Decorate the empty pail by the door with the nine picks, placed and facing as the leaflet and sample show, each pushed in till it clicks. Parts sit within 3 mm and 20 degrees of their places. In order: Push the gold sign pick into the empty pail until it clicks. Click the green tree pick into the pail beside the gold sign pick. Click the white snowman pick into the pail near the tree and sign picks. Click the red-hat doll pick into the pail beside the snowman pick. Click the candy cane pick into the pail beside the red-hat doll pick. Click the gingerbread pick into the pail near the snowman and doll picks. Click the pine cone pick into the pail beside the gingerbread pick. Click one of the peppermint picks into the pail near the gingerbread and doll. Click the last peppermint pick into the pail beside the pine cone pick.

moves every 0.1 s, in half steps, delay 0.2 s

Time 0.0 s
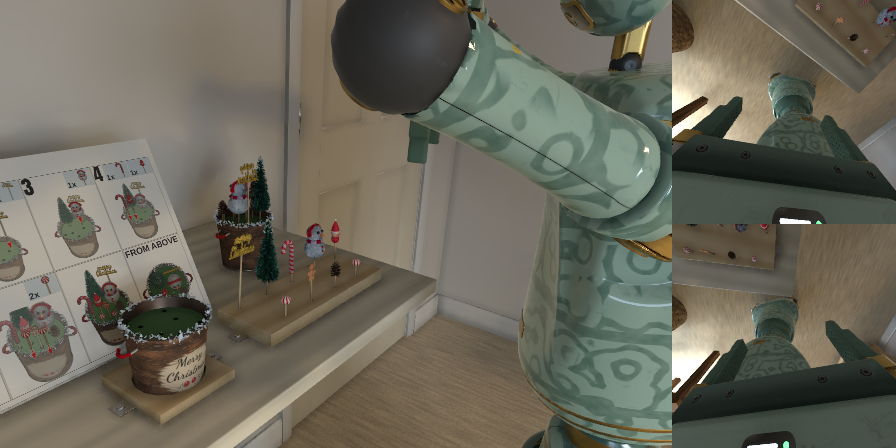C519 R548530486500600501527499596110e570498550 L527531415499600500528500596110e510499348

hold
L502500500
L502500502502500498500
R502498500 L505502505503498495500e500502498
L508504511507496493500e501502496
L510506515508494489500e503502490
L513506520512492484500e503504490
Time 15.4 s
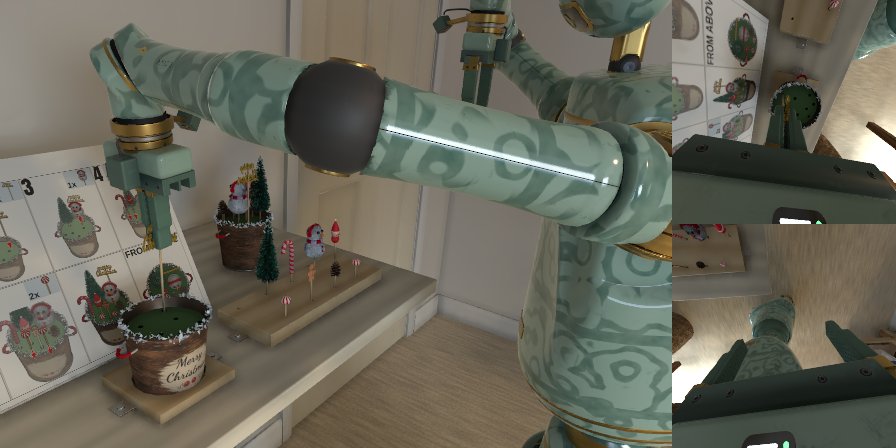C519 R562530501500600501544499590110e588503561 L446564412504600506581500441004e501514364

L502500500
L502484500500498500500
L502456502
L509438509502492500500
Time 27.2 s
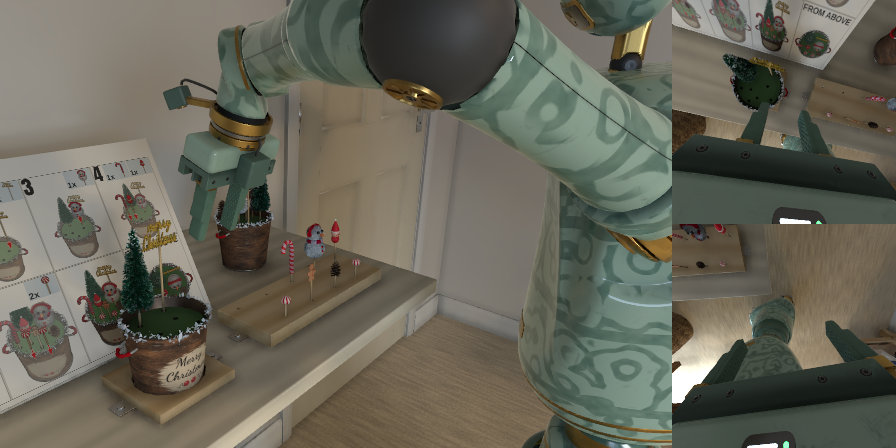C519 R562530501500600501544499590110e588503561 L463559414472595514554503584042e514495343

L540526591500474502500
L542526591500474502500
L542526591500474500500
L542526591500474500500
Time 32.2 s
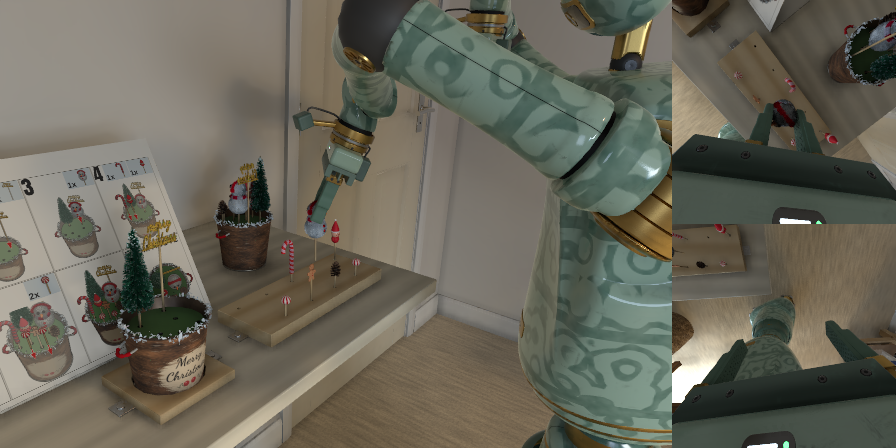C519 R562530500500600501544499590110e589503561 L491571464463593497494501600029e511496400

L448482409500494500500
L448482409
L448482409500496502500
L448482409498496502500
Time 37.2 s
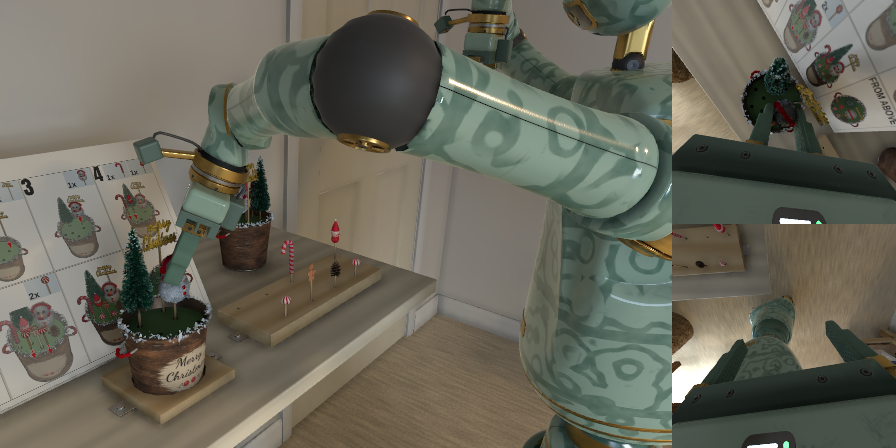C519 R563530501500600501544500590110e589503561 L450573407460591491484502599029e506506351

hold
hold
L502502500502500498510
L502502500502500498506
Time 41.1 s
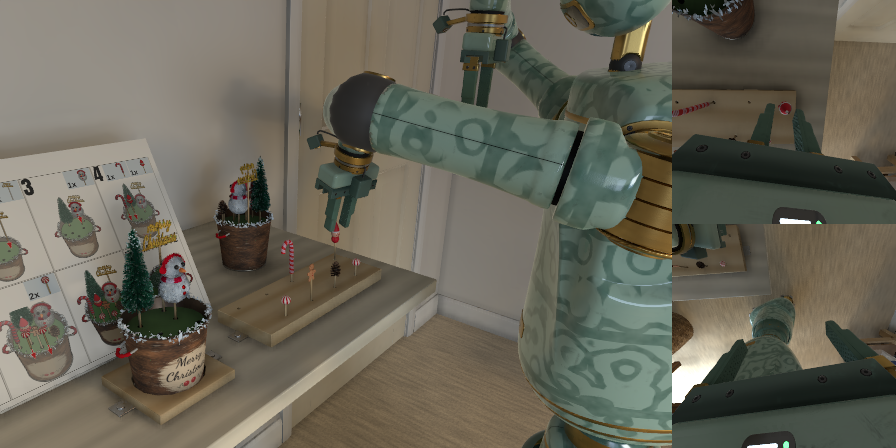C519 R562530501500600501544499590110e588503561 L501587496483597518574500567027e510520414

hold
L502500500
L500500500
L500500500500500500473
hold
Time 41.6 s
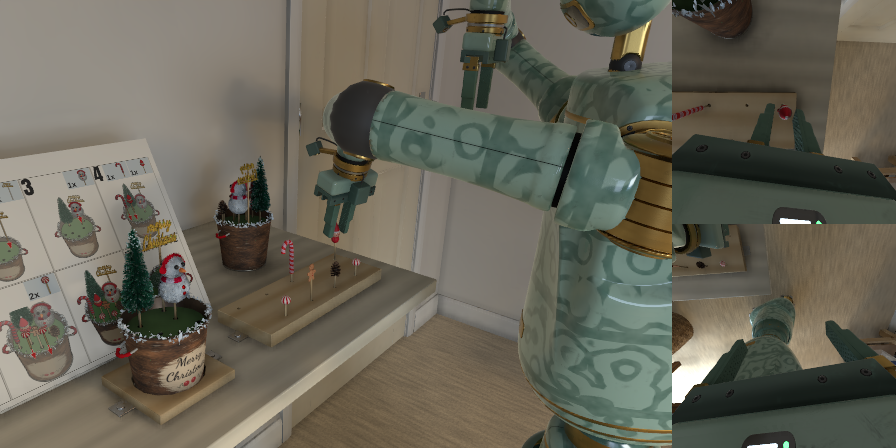C519 R562530501500600501544499590110e588503561 L501590497483597519574500567027e510522415

hold
hold
L502494500
L502476500
L499456496
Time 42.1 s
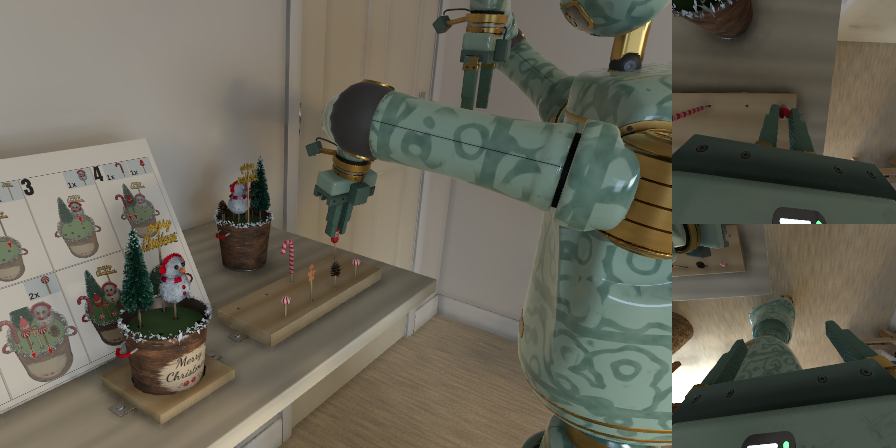C519 R562530501500600501544499590110e588503561 L501590497483597519574500567015e510522415

L493444481
L486446462
L474458435
L467472412498500500500
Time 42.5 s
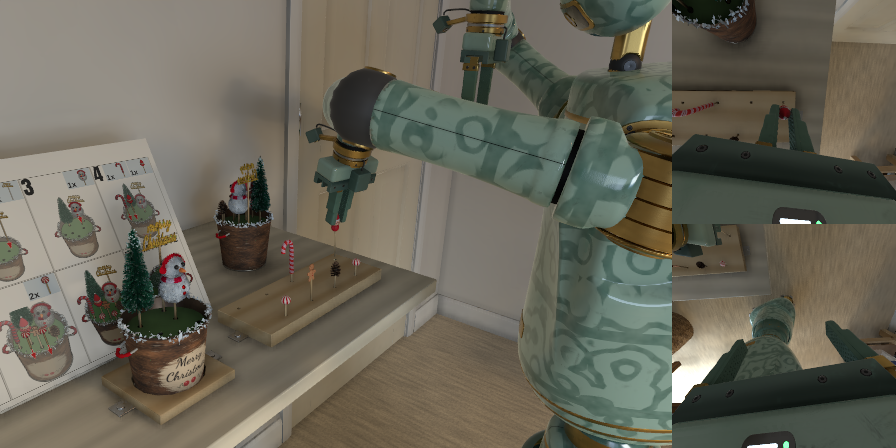C519 R562530501500600501544499590110e588503561 L501582495483597519574500567015e509518413

L463482400
L461482399
L463482400e486484405
L463484400e494484402
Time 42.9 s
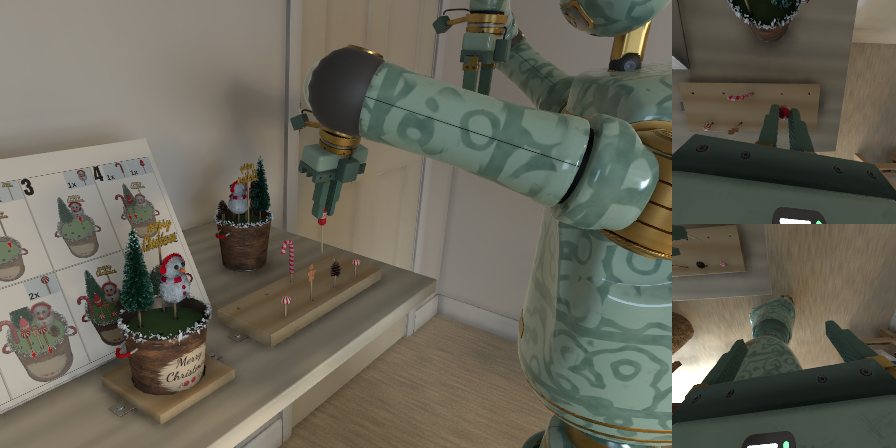C519 R562530501500600501544500590110e589503561 L494575478483597519574500567015e503512396

L463484400e498492405
L463482400498500502500
L463484400
L461482401
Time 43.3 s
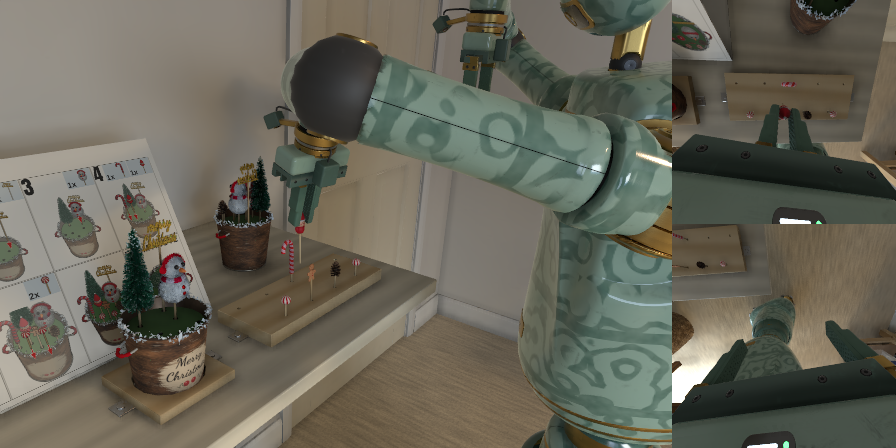C519 R562530501500600501544500590110e589502561 L486571457483597519574500567015e501510375

L461482399
L463482398
L463484400
L463484402
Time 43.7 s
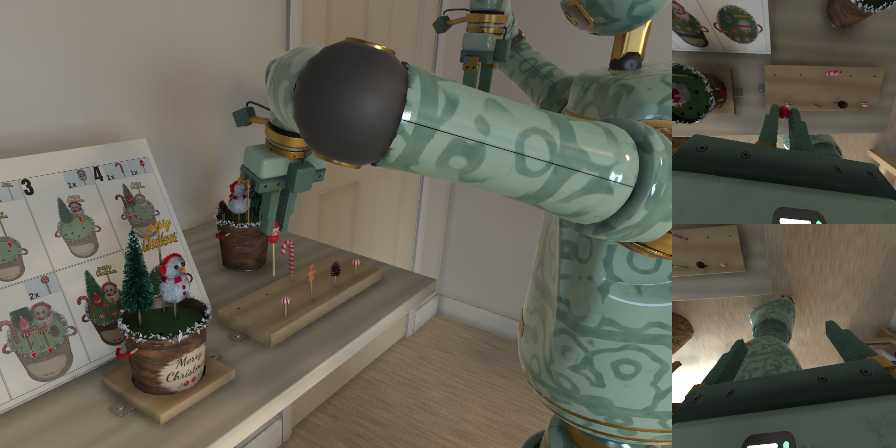C519 R562530501500600501544500590110e589503561 L477567435482597518574501567015e504510354

L463482402
L459482403
L451484412
L441488426500498502500
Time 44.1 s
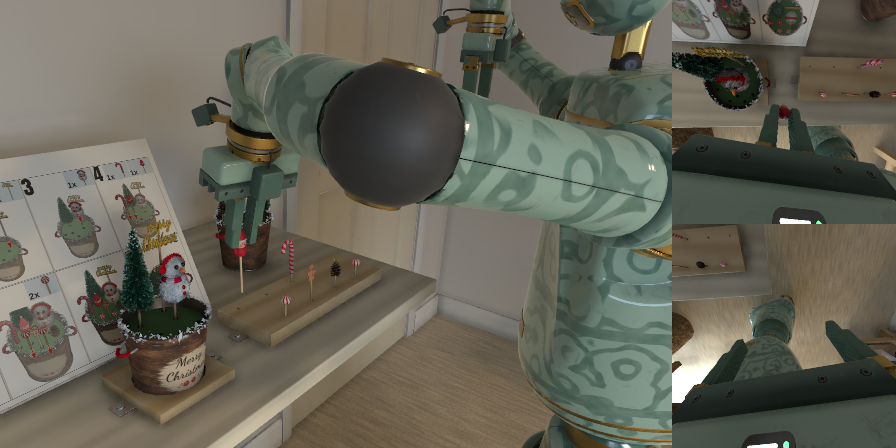C519 R562530501500600501544499590110e589503561 L469563414483597518574501567015e510513338

L428496452
L424506479
L445524496
L472536502
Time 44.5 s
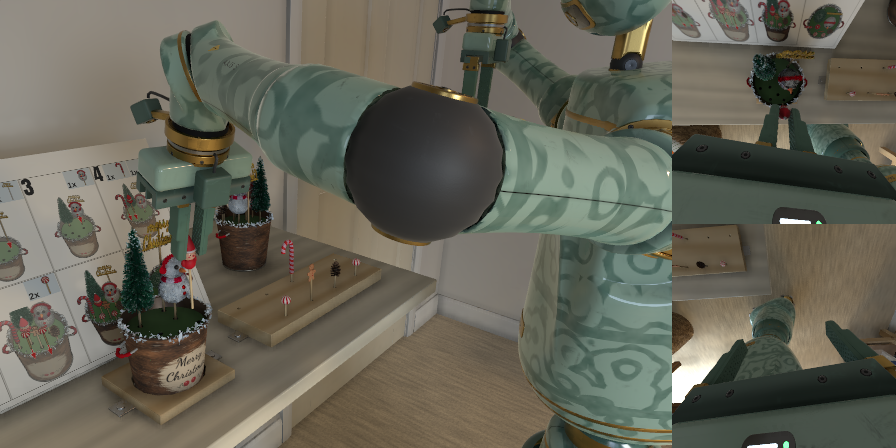C519 R562530500500600501544499590110e589502561 L456561398483597519574500567015e513515333

L490526501
hold
hold
hold
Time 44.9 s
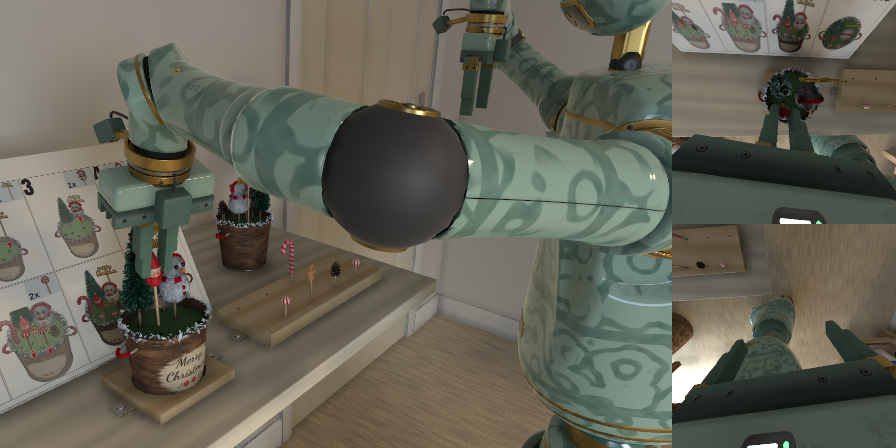C519 R562530500500600501544499590110e589502561 L448567397482597518574501567015e510519337

hold
hold
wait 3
L502508502498502502500
L504514501
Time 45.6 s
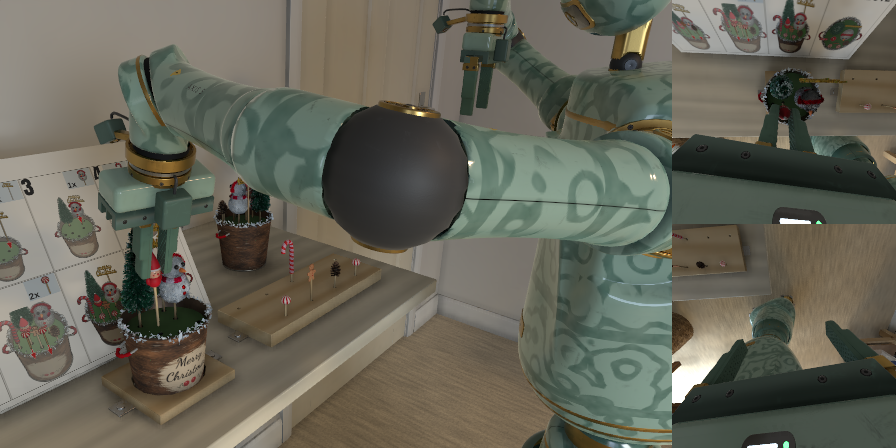C519 R562530501500600501544499590110e589502561 L448567397482597518574501567015e510519337

L504518501
L502520500
L500524500
L500526498e502502498
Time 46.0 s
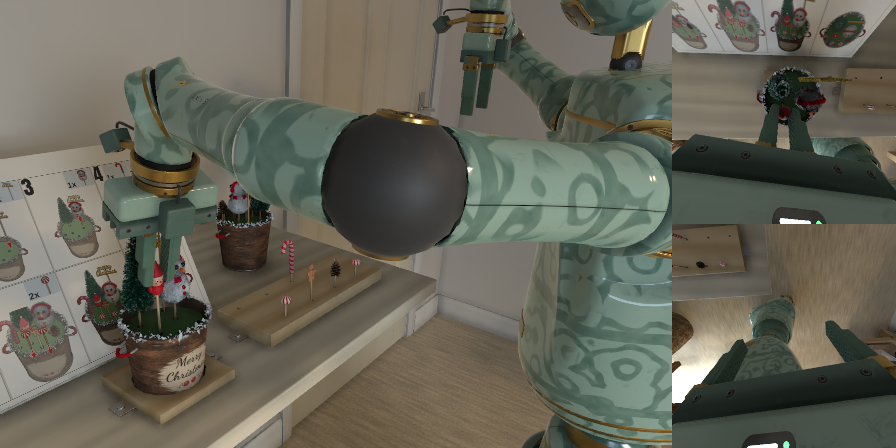C519 R562530501500600501544499590110e589502561 L449570398481597517574502567015e510520336

L502516498e502498498
L502504500e502500498
Le500502500
L500502500500500500500
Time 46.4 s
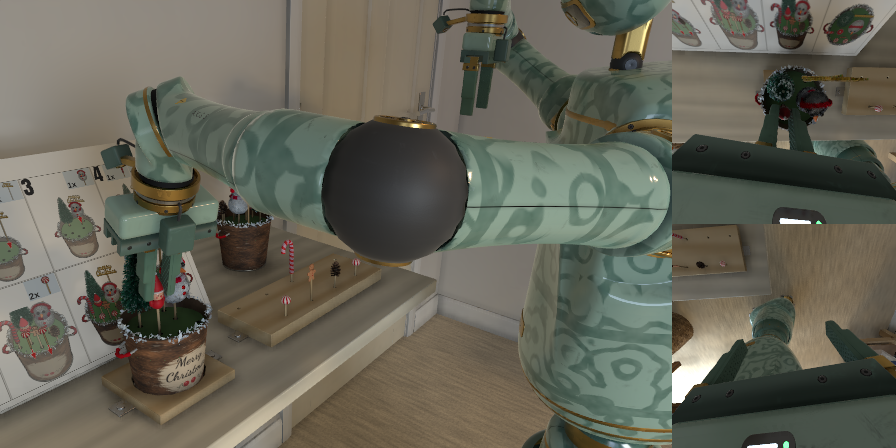C519 R562530501500600501544499590110e589502561 L449574398481597518574503567015e510521336

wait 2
L500514500
L500526498
L500534498
L500540498
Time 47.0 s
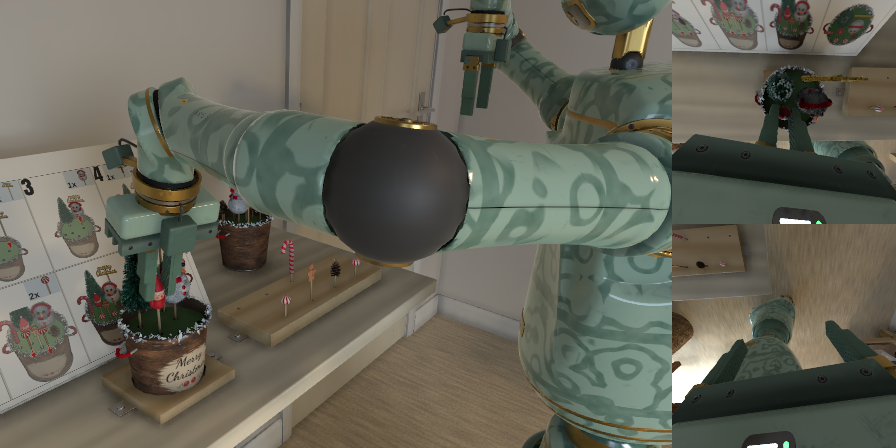C519 R562530501500600501544499590110e589502561 L449574398480596518574503567015e510521336

L500536498
hold
hold
hold
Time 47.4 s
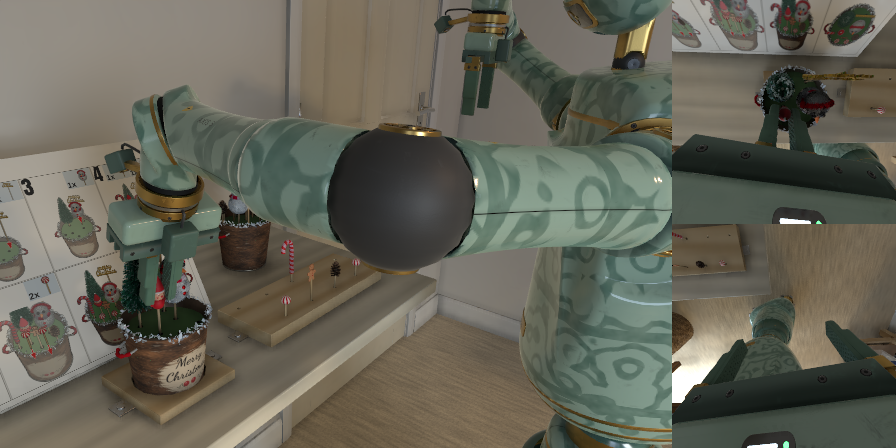C519 R563530501500600501544500590110e589502561 L449576398479596518574504567015e510522335

L500518498
L500506498
L500502500
hold
hold
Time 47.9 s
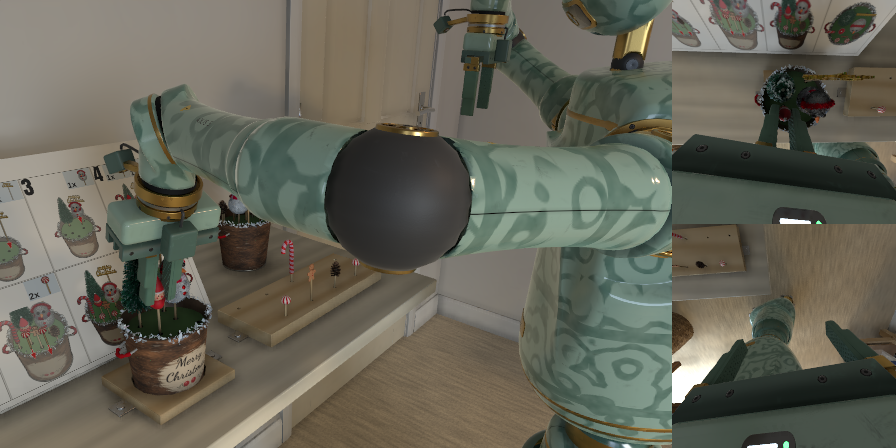C519 R562530501500600501544499590110e589503561 L449576397480596518575503567015e510522335

hold
L500502500500500498510
L500502500502500498507
L502496500502500500500
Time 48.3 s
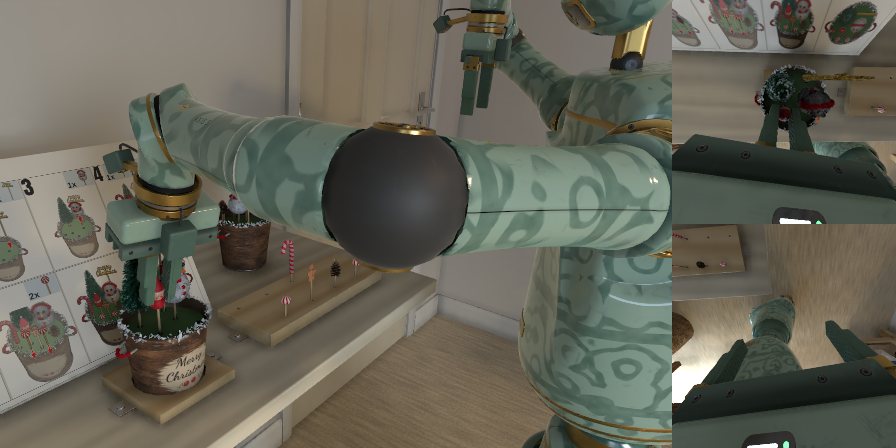C519 R562530501500600501544499590110e589502561 L449576398480597517574503567015e510522336

L509470493
L523446489498504500500
L547446487498516500500
L567462490496526499500
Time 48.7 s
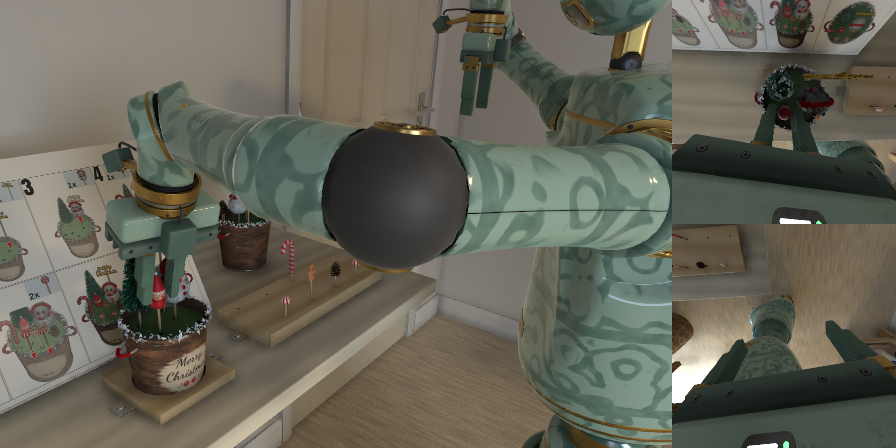C519 R562530501500600501544499590110e589502561 L449573397481596518575503567022e510521335

L570484508496532499500
L561504531496536499500
L546514554494540499500
L535514570494540499500
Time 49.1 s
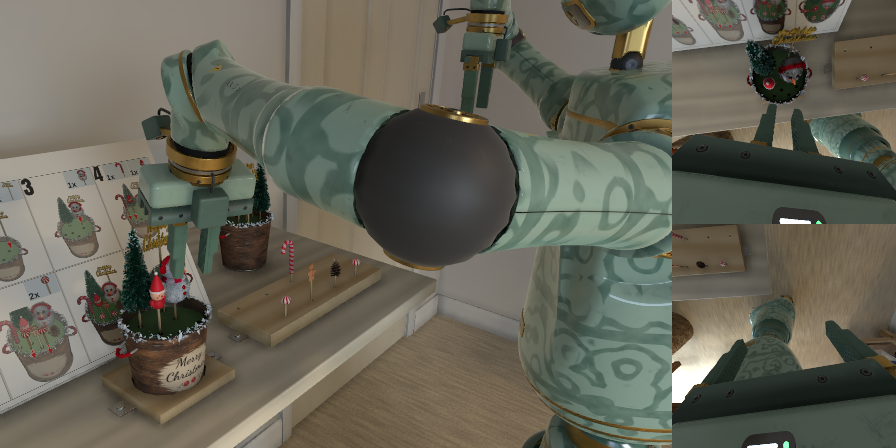C519 R562530500500600501544499590110e589502561 L460565395483597518583504556022e515518329

L524514581494538499500
L521516586496538499500
L519516588496538499500e464498572
L517516588496538499500e468498573
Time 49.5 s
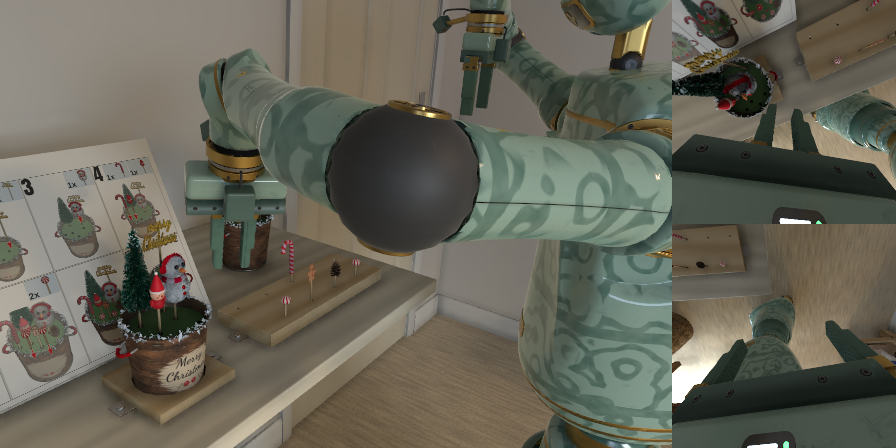C519 R562530500500600501544499590110e589502561 L469568410490598518596506526022e510518337

L517514588496538501500
L519514588496538501500
L519514588496538501500
L517514588496538499500
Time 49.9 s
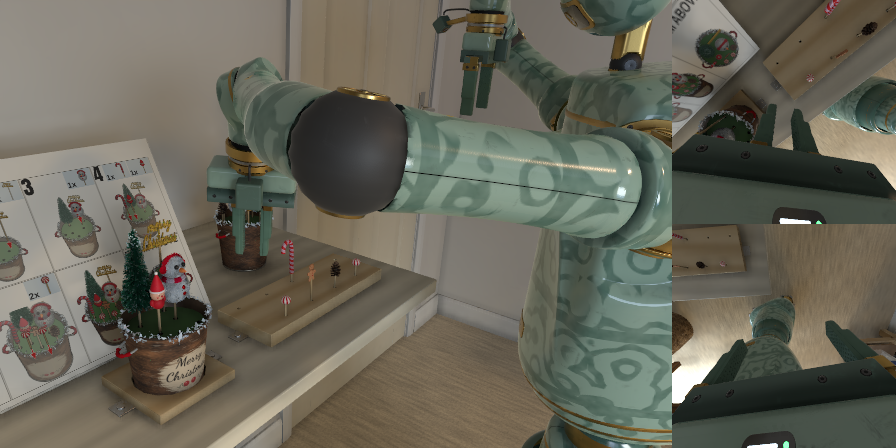C519 R562530501500600501544499590110e588502561 L473572429496599516600505497022e503518353

L517514588496538499500
L517516586496538501500
L516518585496538501500
L516518581496536501500
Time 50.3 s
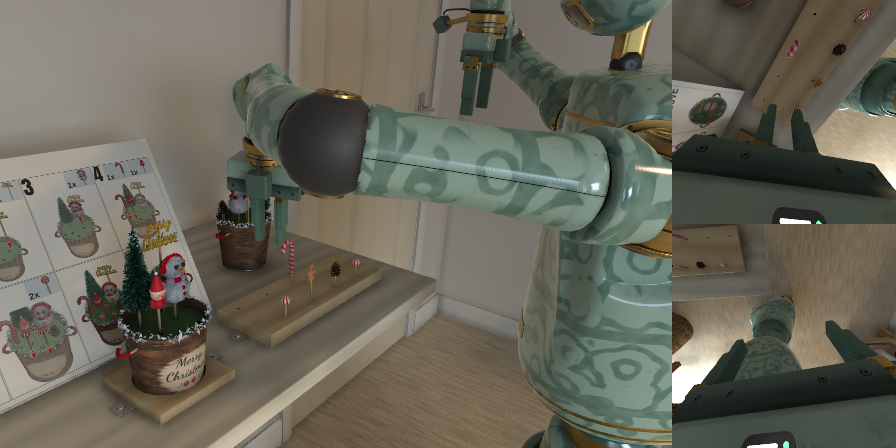C519 R562530501500600501544499590110e589502561 L476575446500599513596503472022e499521373

L513522563496532503500
L510524539498524502500
L504516516500512500500
L501504504500504500500
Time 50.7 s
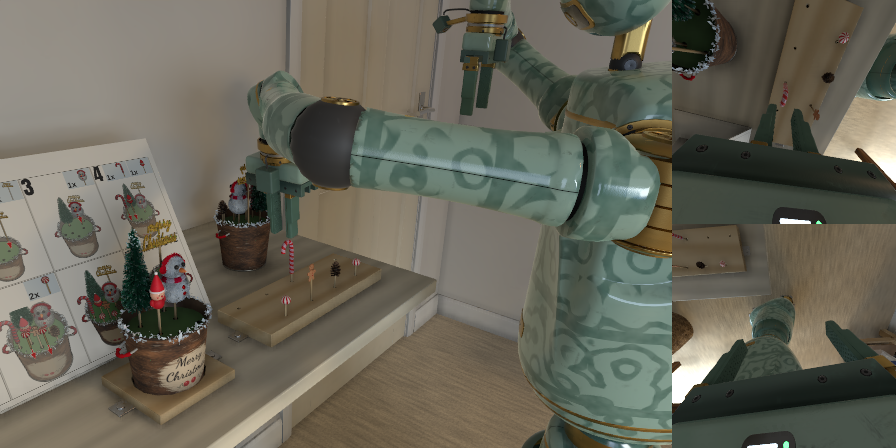C519 R562530501500600501544499590110e589502561 L480580466504600508583501444022e501525392

hold
hold
hold
hold
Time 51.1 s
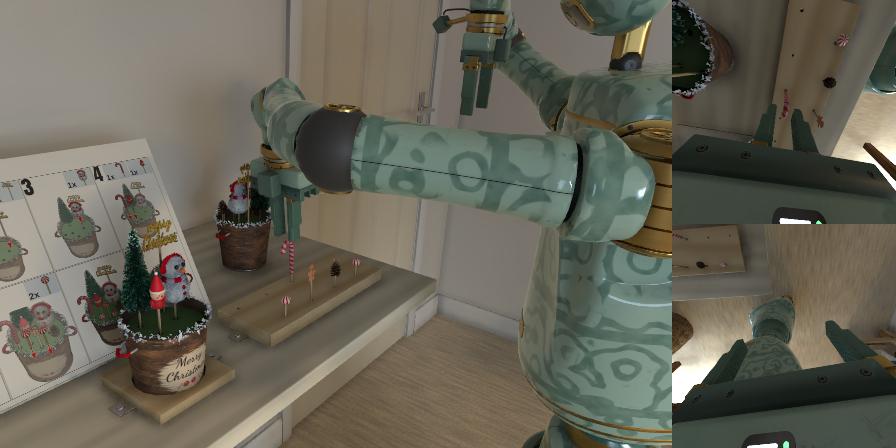C519 R562530501500600501544499590110e589502561 L481582468504600507579501439022e501527395

L498500498
hold
L500498498
hold
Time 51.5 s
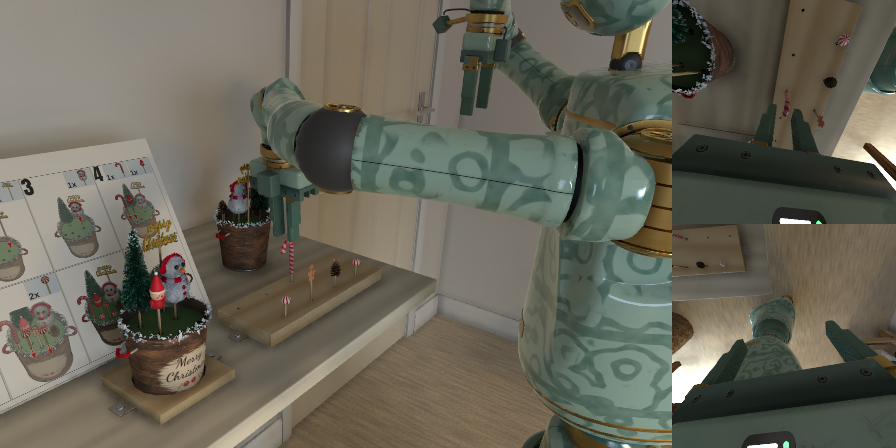C519 R562530501500600501544499590110e589502561 L481582468504600507579501439022e501527395

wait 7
L504514499500498500500
L508526501500494500500
L508530501
L504526501
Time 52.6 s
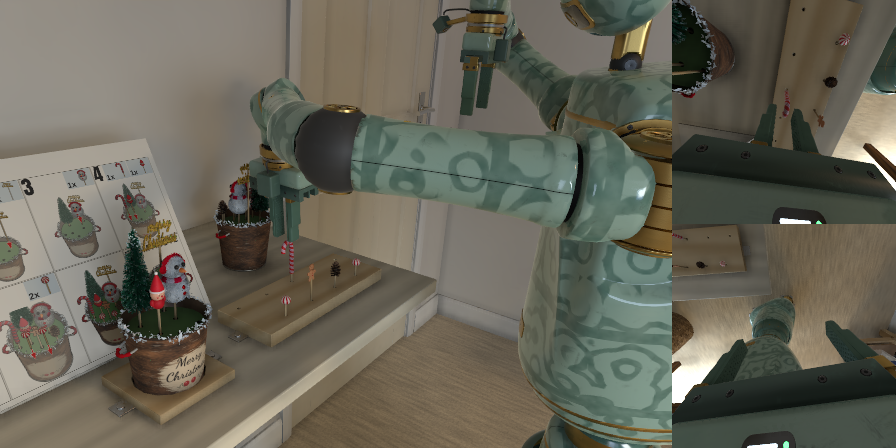C519 R562530501500600501544499590110e589502561 L481583468504600507580501439022e501528395

L502516500
hold
hold
hold
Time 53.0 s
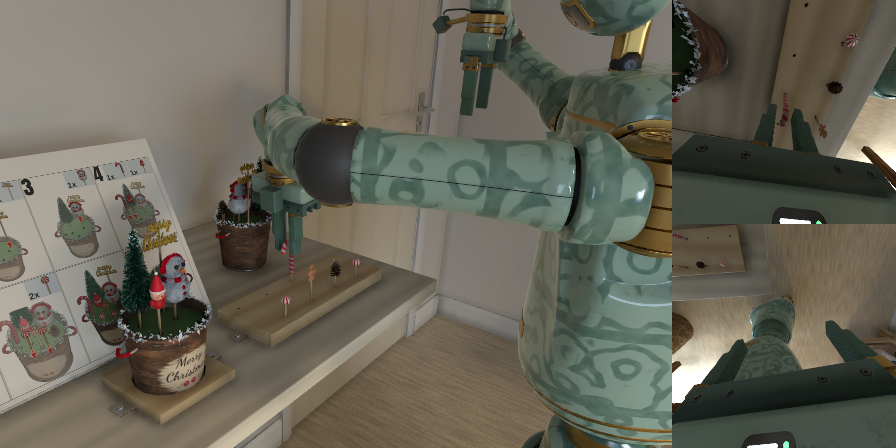C519 R562530501500600501544499590110e589502561 L482588468504600507581501441022e501531395

L502498500500500500478
hold
hold
hold
L500488498
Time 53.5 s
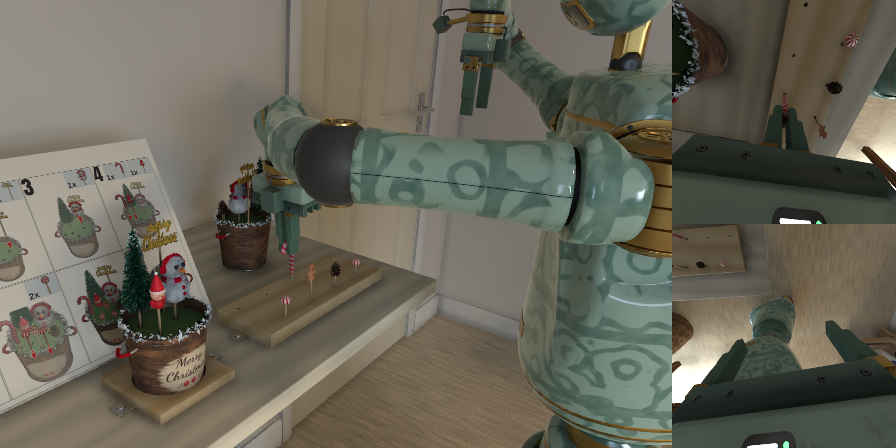C519 R562530501500600501544499590110e589502561 L482588468504600507581501441007e501531395

L500466498
L496448488
L492440473
L486444449
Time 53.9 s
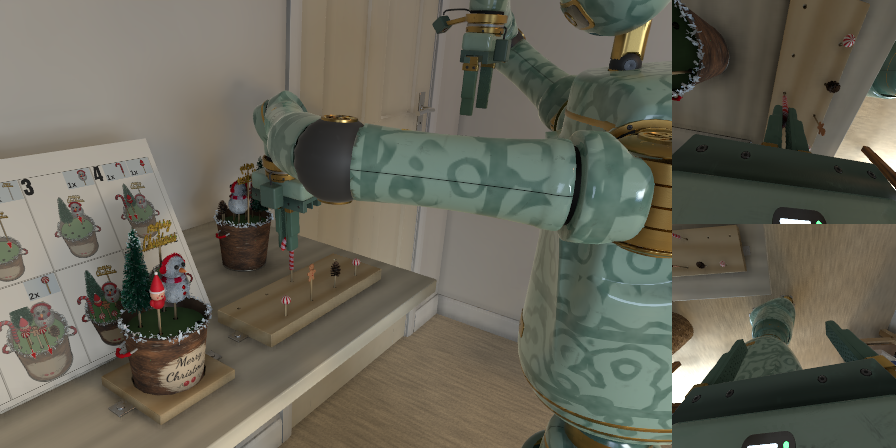C519 R562530501500600501544499590110e589503561 L482585468504600507581501441007e501529395

L480456422
L474466407498500500500
L473470401e498476419
L473468401
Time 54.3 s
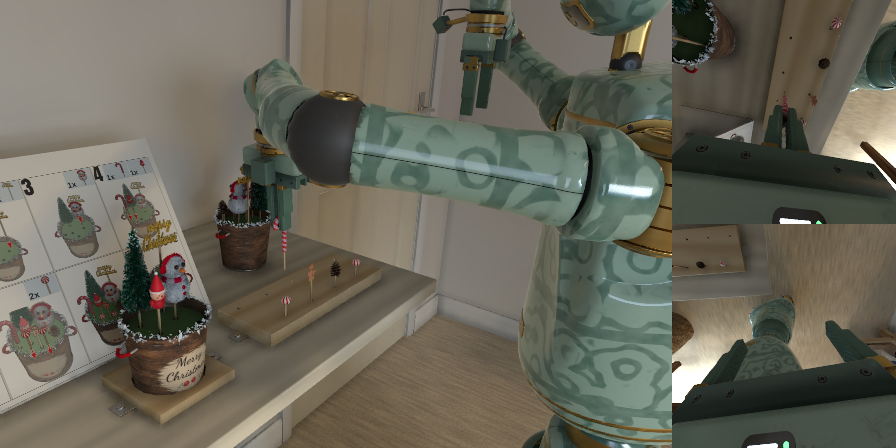C519 R562530501500600501544500590110e589503561 L479574458504600507581501441007e499522384

L473468399496500501500
L473470399
L473470401
L471470401498500500500
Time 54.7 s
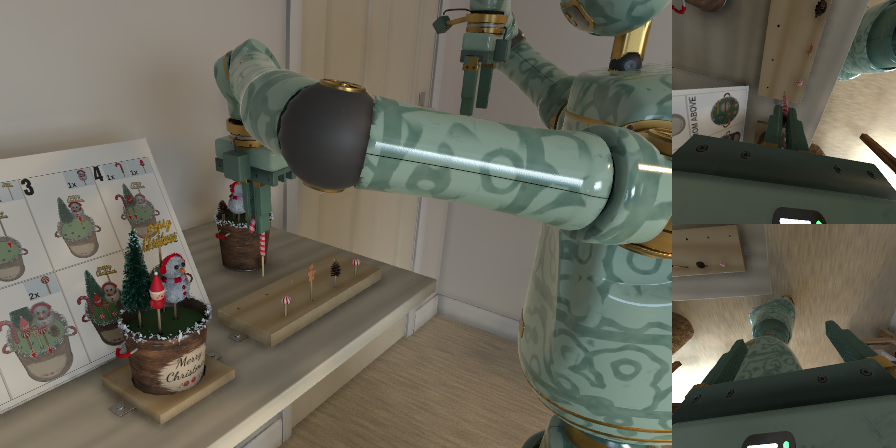C519 R562530501500600501544500590110e589503561 L472567436503600506581501441007e500518367

L471470401
L471468401496500501500
L471470401
L462476409
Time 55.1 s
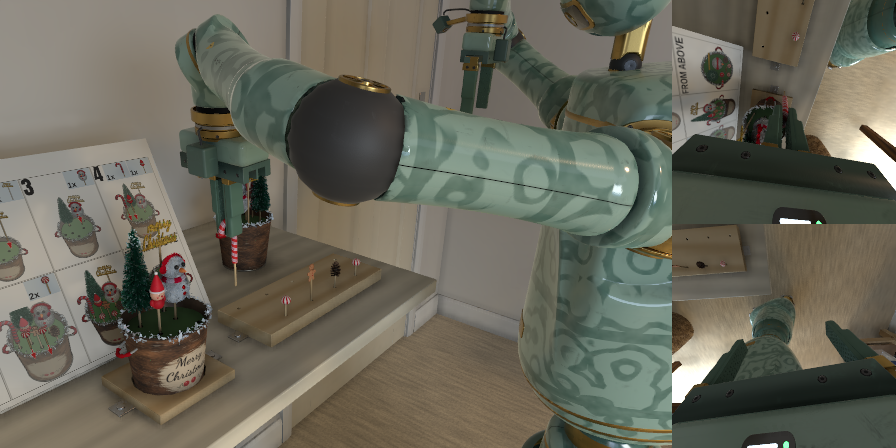C519 R562530501500600501544499590110e589503561 L467561417503600505581501441007e503516351

L448486421498500500500
L435504445
L428524476498500502500
L441540497
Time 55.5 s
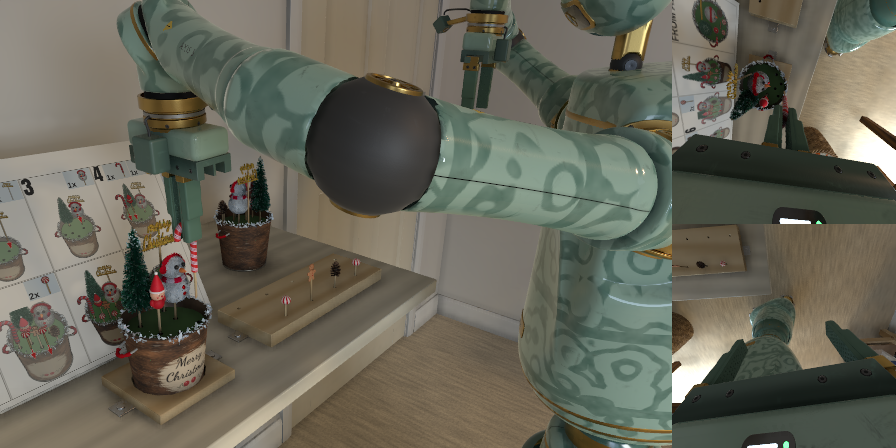C519 R562530500500600501544499590110e589503561 L457555395503600504581500441007e507515344

L468548503
L488540502
hold
hold
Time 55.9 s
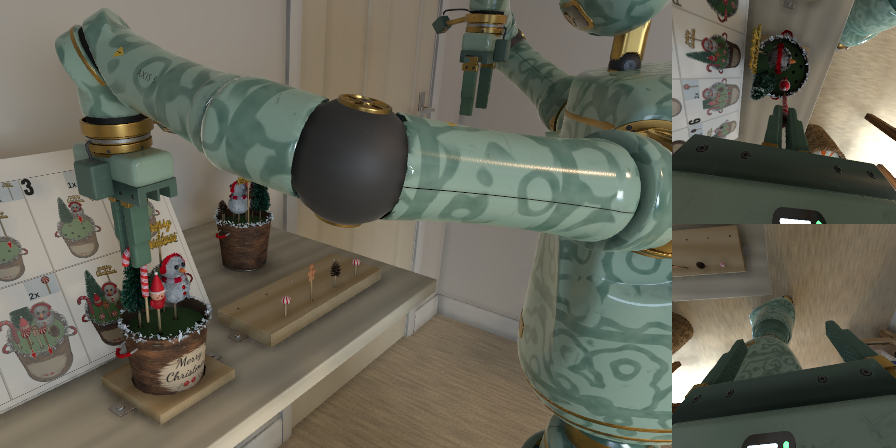C519 R562530501500600501544499590110e589503561 L446561392503600503581499441007e503520350

hold
hold
hold
L502500502
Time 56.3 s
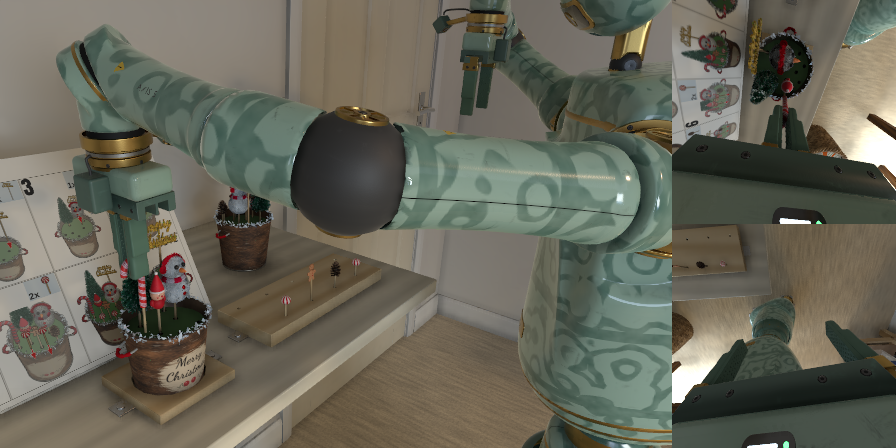C519 R562530501500600501544499590110e589503561 L445565392502600503581500441007e503522350

hold
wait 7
L502508500498500500500
L502516498
L500520498498500500500
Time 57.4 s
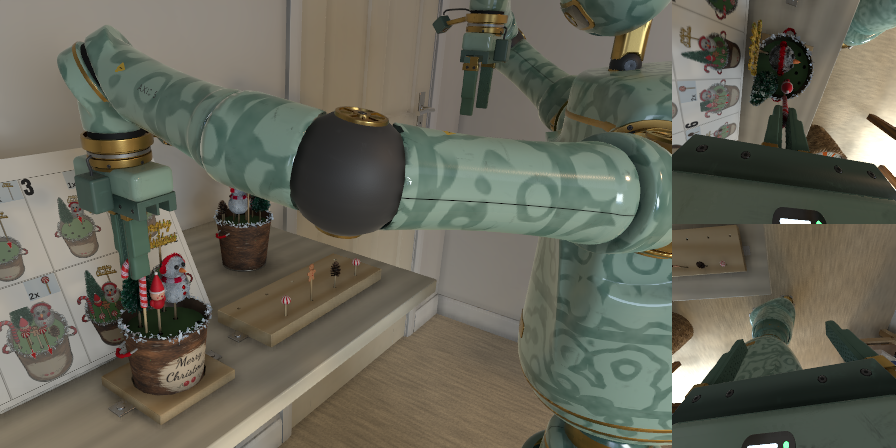C519 R562530501500600501544499590110e589503561 L445565392502600503581500441007e503522350

L500520498
L502522500
L502524500
L502516500
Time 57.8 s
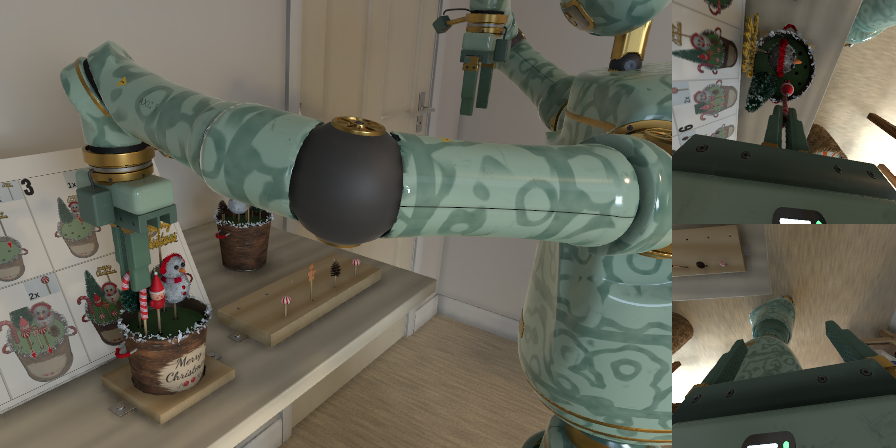C519 R562530501500600501544499590110e589503561 L445569392502600502581499441007e503524350

hold
L500504500
hold
hold
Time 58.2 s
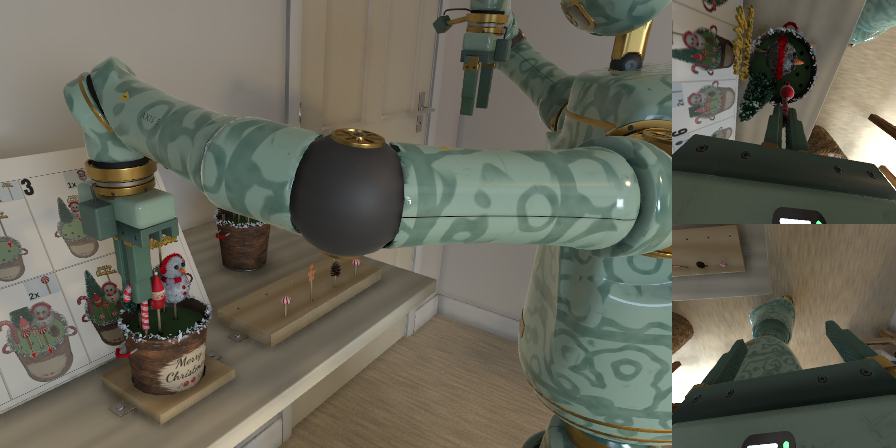C519 R562530500500600501544499590110e589503561 L445572392502600502581500441007e503526349

L500512500
L500522500
L500528500
L500534500
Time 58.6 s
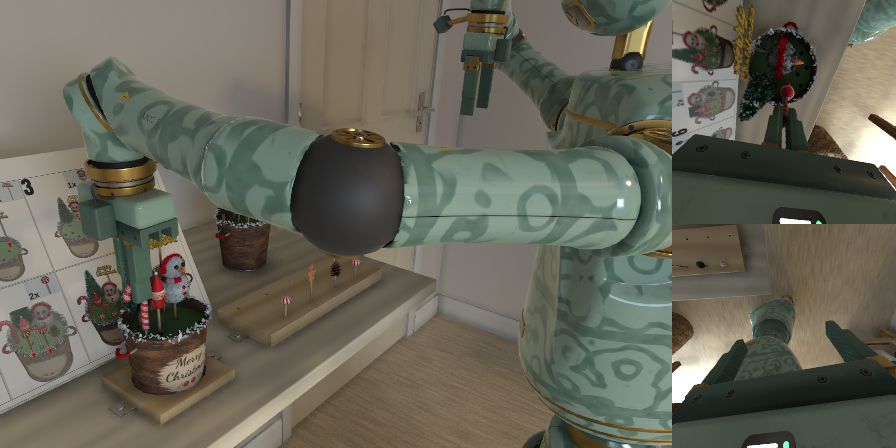C519 R562530501500600501544499590110e589503561 L445572392502600502581500441007e503526349

L500536500
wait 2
L500520500
L500506500
L500502500
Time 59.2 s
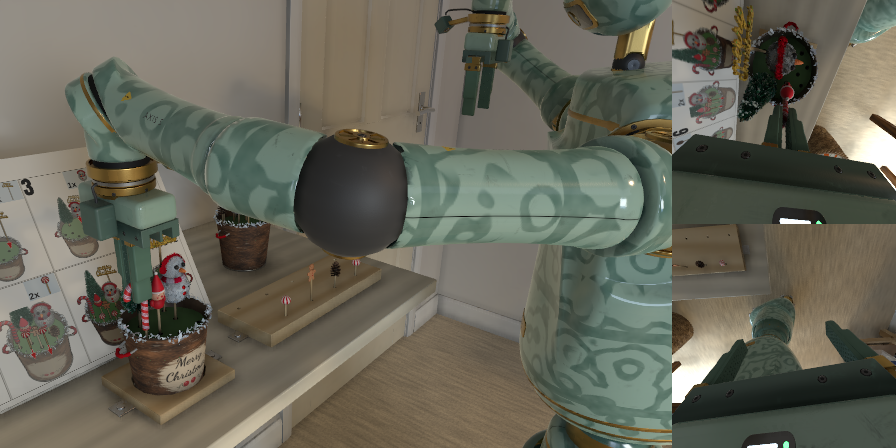C519 R563530501500600501544500590110e589503561 L445572392501600502581500441007e503526349

hold
L502502500
hold
L500502500500500500510
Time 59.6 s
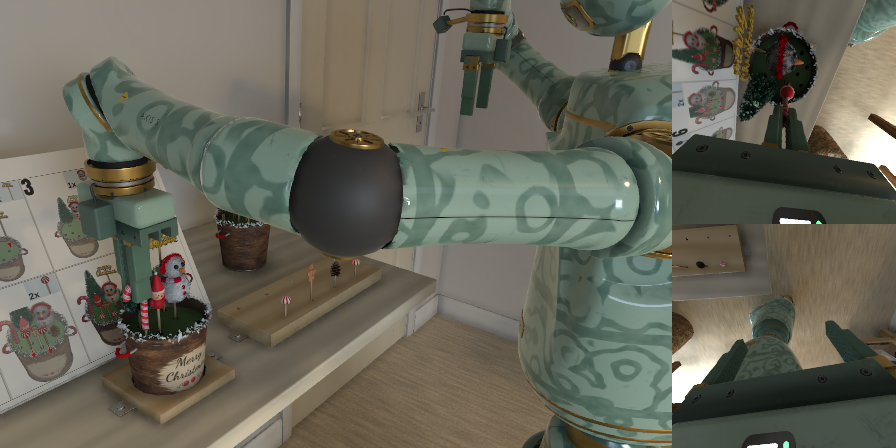C519 R562530501500600501544499590110e589503561 L445572392502600502581499441007e503526349

L500502500498500500507
L502496500
L505468503500498500500
L509446509502494500500
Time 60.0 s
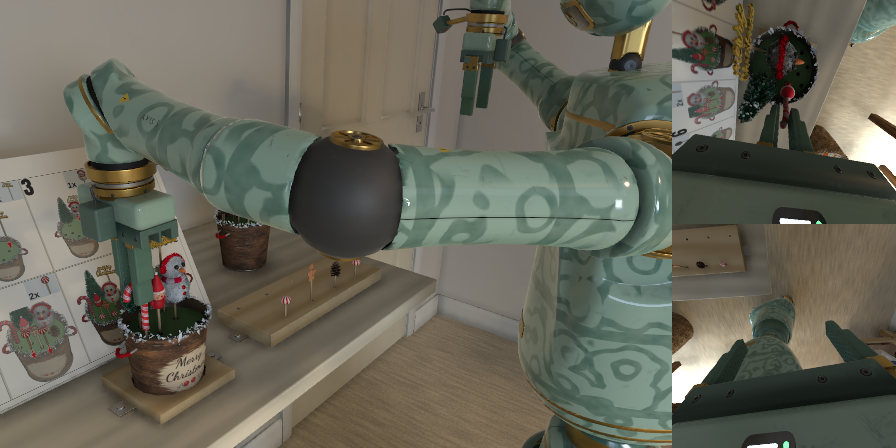C519 R562530501500600501544499590110e589503561 L445573392502600501581499441014e503526349

L522448525502482500500
L534464541504470499500e507464495
L539486547504462499500e509474491
L541502546504462501500e505488491
